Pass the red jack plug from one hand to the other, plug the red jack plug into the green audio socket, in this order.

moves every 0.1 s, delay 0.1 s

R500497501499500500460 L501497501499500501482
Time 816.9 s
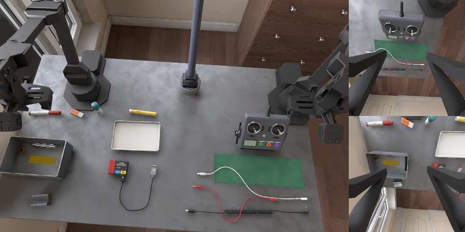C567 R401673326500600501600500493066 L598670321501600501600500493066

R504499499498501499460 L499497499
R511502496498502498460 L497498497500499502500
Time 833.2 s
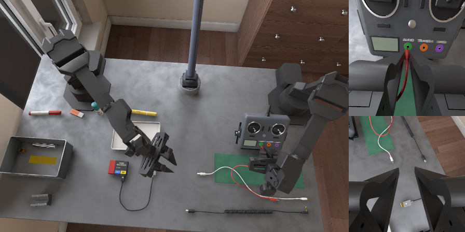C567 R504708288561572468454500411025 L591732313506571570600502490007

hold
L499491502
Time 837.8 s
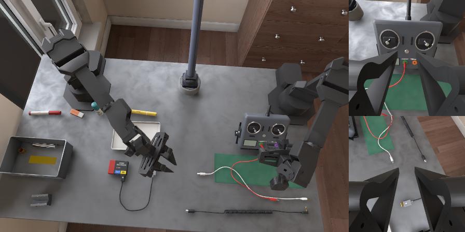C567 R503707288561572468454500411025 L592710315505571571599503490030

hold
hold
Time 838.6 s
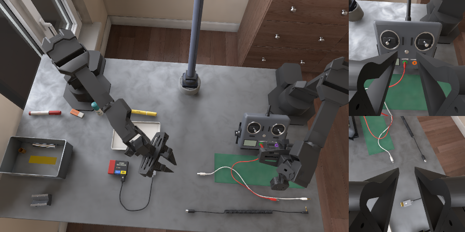C567 R503707288562572468454500411025 L592710315505571571599503490030

done
